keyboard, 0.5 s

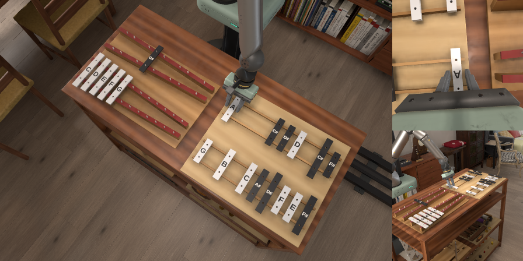R 110 1053 468, -19 94 -29, -83 0 55, 35. Base. Camera 1942, -2 94 33, 100 2 0

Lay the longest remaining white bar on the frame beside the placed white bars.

> f1 x22
